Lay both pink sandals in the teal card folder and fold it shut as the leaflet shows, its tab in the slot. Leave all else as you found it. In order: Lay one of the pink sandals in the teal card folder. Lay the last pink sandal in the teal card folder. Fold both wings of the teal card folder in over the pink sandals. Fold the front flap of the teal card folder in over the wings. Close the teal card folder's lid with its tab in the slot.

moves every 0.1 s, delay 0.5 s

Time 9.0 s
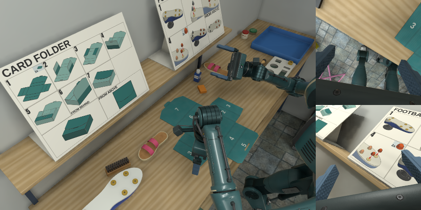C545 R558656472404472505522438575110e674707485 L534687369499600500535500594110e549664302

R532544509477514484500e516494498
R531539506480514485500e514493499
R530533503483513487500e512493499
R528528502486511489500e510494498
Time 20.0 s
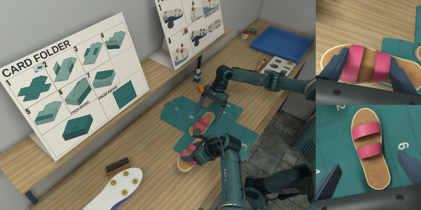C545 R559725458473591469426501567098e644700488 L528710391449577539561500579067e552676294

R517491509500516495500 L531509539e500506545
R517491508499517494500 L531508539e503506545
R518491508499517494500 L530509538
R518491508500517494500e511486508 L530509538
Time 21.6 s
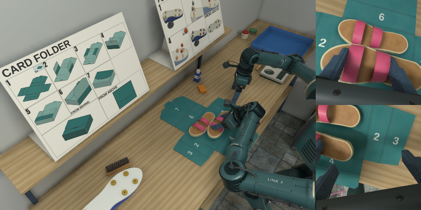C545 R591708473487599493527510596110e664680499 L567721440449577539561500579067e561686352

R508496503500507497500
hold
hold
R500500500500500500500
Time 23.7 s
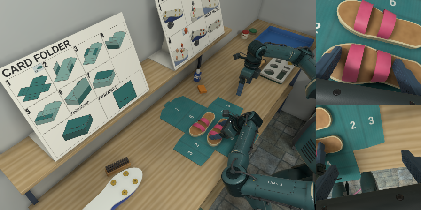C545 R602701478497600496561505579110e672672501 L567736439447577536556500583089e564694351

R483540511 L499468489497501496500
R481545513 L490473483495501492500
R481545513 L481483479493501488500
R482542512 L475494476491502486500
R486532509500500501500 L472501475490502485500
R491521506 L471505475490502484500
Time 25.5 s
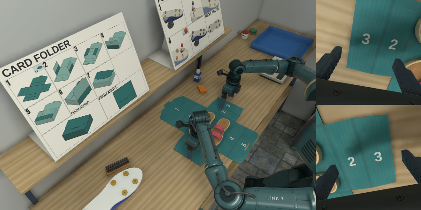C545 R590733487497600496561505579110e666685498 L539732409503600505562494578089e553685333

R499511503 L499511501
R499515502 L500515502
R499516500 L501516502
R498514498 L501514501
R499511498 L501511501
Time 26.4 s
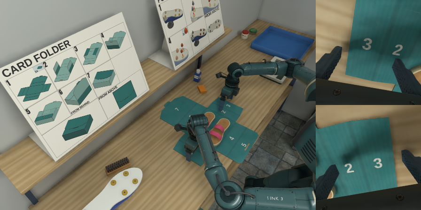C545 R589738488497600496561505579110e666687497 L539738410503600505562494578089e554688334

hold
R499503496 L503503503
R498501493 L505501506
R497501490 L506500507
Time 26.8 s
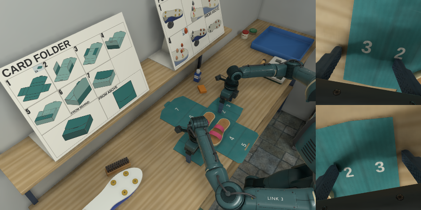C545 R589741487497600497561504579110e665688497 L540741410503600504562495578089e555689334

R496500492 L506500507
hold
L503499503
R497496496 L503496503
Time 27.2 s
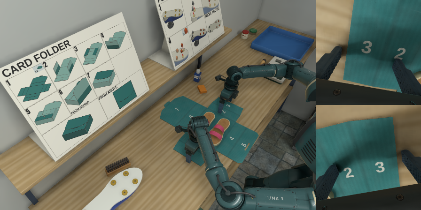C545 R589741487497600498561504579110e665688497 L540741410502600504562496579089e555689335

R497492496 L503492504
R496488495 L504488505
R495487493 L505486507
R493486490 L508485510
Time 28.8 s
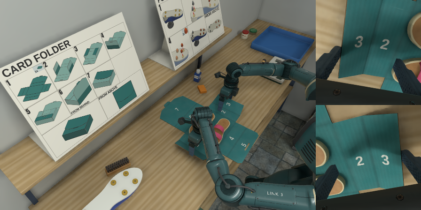C545 R587733483498600499562502579110e661688497 L543733414502600502561497579092e555686339

R501513502 L499513498
R498508497 L502508503500500500489
R495501494 L504502506
R495492494 L505493506
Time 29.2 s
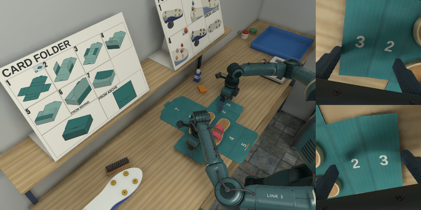C545 R588736485497600497561504579110e664687497 L541735412503600504562495578090e554687336

R497486493 L505485504
R501484488 L512483502
R507486482 L518486497
R512489479 L522489492
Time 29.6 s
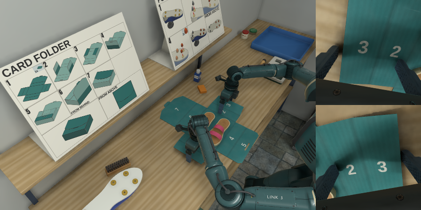C545 R589741485497600496561505579110e665688497 L541740411504600504562494578095e555689335

R515493478 L524492490
R514495479 L523494491
R511495480 L520495494
R503494484 L516494501
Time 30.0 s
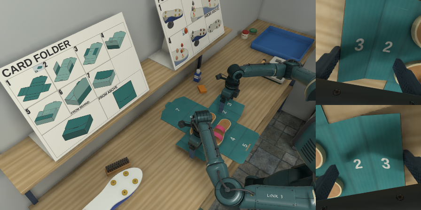C545 R589735482497600497561504579110e663688497 L544735412503600504562495579091e555687336

R496492487 L512492507
R493493488 L508493508
R492494488 L505494505501500499460
R491491487496500502500 L504491504504500497460
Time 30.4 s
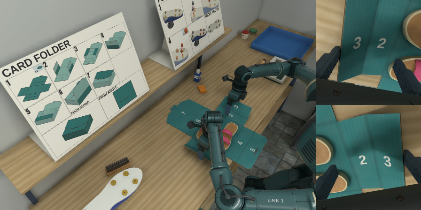C545 R595732474497600497561504579110e667686498 L553731408503600504562495579091e554688331

R490487487494500504500 L505487505508500494460
R490485486494500505500 L506486507512500491460
R488485484494500505500 L507487509514501488460
R486487482495500504500 L508489510515500488468e502510486
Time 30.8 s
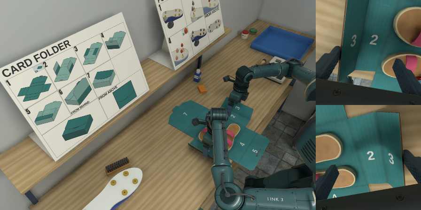C545 R593728469497600497561504579110e664687497 L557728409503600504561495579090e554688333

R485490481496500503500 L510493512515500488500e503512487
R485495480e479506495 L512496515515500488500
R485500480 L514499517516500488500
R485504481500500500500 L513501517516500488500
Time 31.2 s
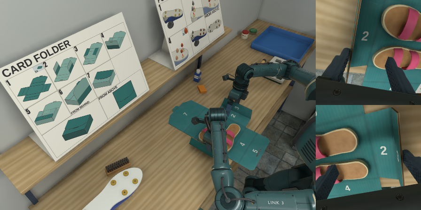C545 R590724464492599491561512578110e661688497 L559723411511598515561482577063e554689330

R486507481501500499500e478505493 L512503515515500488500
R487509483503500498500e477499494 L510504513515500488500
R488512486504500497500e477500493 L509505511515500488500
R491512489505500496500e478498493 L507505509515500488500
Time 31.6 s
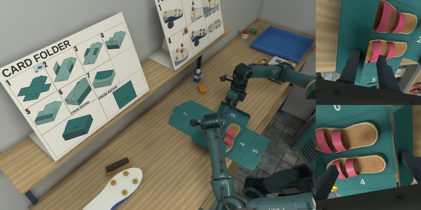C545 R584719456488598485560519578110e653691495 L563720417528589536555455570031e556694325

R493512491506500495500e479495494 L506506507513500489500
R495510494506500496500e482495494 L504505505508500493500
R497509496505500496500e487496496 L503505504
R498510498503500498500e493496498
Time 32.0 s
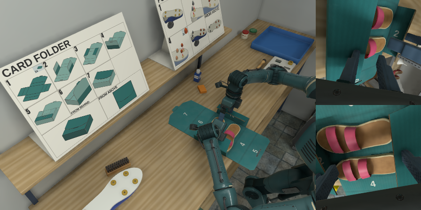C545 R577722447491599489561514578110e643692492 L568720424544569557543428554030e561703323

R499512499e500498501 L501502501
R500514500 L501499500
R500516501 L500497500
R501511501 L499497500
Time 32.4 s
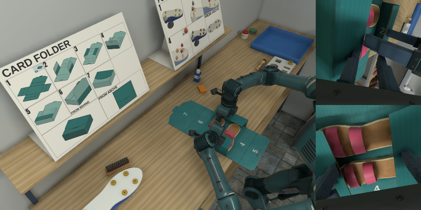C545 R574727444498600498561502579110e633691489 L570722427552553567533415541030e567711321

R501507501500500499500
hold
hold
R501508502 L495495489500500499470
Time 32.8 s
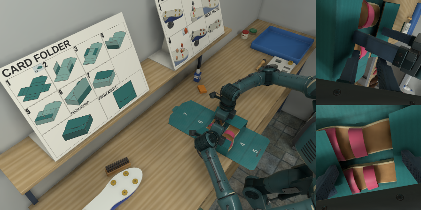C545 R574731443499600500561500579110e632690488 L571722427552553567533415541031e567711321

R501510502 L492491476500499499500
L500496464502498499500
L512504457503498498500
R501509502 L519508454503497497500
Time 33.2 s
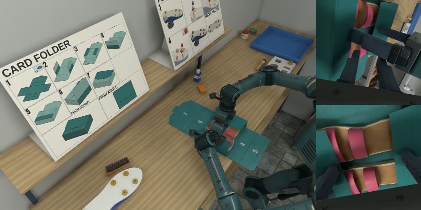C545 R573732443499600499561501579110e632691488 L571721427552553567533415542031e567711321

L523510455504496497500
L528514458504496497500
L530518462504497497500
L531524467504497496500
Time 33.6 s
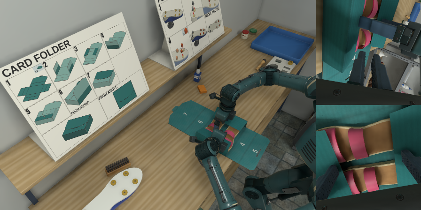C545 R573733443498600498561503579110e633691488 L571719415551551569531414540008e568712312

L530530472504496496500
L521539482503497498500
L512546493502498499500
L510542504501499499500
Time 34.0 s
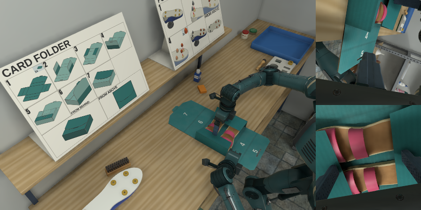C545 R573733443498600498561503579110e633691488 L582724396549545575526411537000e580716288

L512531514
L516516521500500499500
L517504523
L511499515
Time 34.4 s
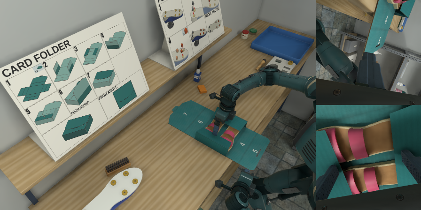C545 R573733443498600498561503579110e633691488 L593739385546539580520408533000e596716272

hold
hold
hold
L502477500
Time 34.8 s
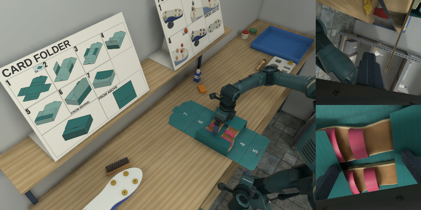C545 R573733443498600498561503579110e633691488 L598750391546537580519407532000e602722277

L503456501
L500458503
L497467506
L494471508
L492472509500500500500
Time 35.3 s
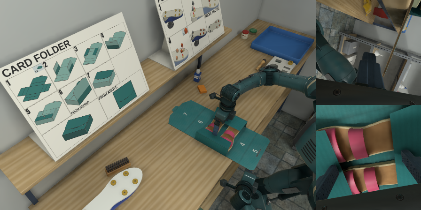C545 R573733443498600498561503579110e633691488 L601750394546537580519407532000e602723280

L489474512499499501500
L486477515497498502500
L484478516496498502500
L481478518496498502500
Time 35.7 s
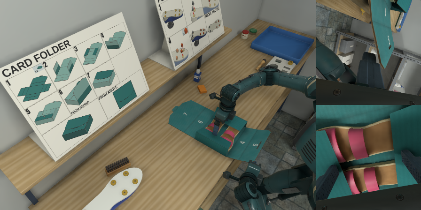C545 R573733443498600498561503579110e633691489 L602735395546538580519407533000e597721279

L472481524493496504500
L465484530490495505500
L464493529490495505500
L468501524491496504500
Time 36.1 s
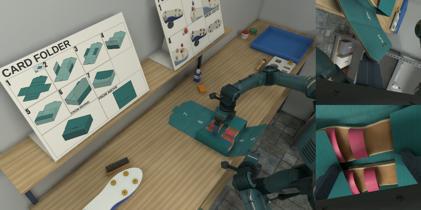C545 R573733443498600498561503579110e633691489 L598723399545539580520408534000e589721285

L476508515491495504500
L482511510492494504500
L485513506493494504500
L487516504493495504500
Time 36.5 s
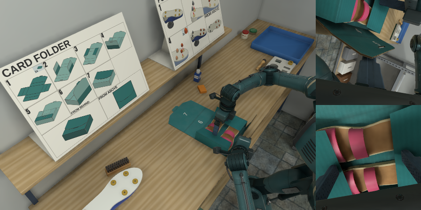C545 R573733443498600498561503579110e633691489 L588714408539549578522413544000e576717300

L488517501494496503500
L490518500494496502500
L492517499494497502500
L494517499495497502500
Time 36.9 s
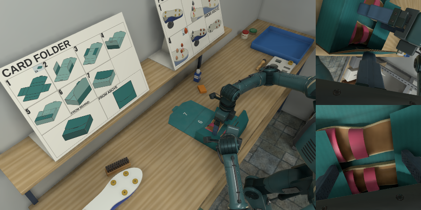C545 R573733443497600498561503579110e633691488 L577714417531562572524422557000e569713311

L495518498497498501500
L497518498
L498514498
L498509498498500500500
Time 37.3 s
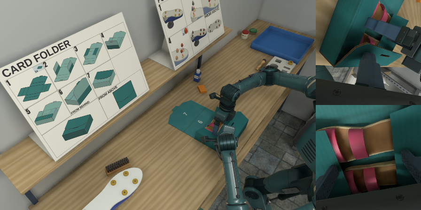C545 R573733443497600498561503579110e633691488 L573720419524570568523428566000e568712313

hold
hold
R503495501 L498510498
R502481502502500497460e492487502
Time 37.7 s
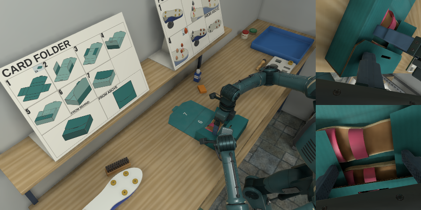C545 R573733443497600498561503579110e633691488 L571725419521572566523431569000e569713313

R496471505503500500460e490478505
R489469510504500502464e490473506
R476479519506499506500e493480504
R462491528508500510500e494488501
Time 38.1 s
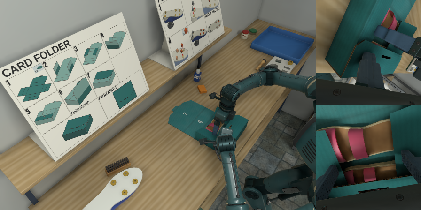C545 R573733443497600498561503579110e633691488 L571725419521572566523431568000e569713313

R456498532509500512500e494493499
R455499532509500513500
R456503532509500513500
R457507532509500512500
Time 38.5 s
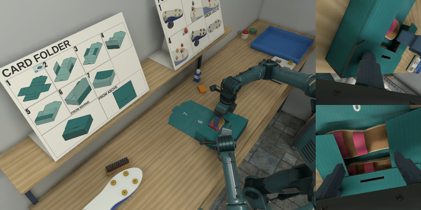C545 R572722445497600502562500579086e630683490 L571725419521572566523430568000e569713313

R457511532508500511500
R458515531508500510500
R460519530507500510500
R461521528506500509500
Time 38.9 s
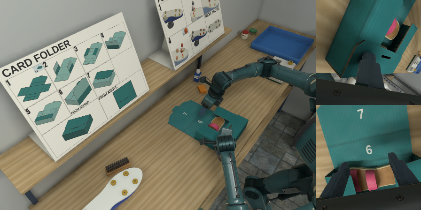C545 R554719458481597515561500579068e627679490 L571725419521572566523431568000e569713313

R464522526505500508500
R469523523505500507500
R480525515 L499511498
R491526506501499502500
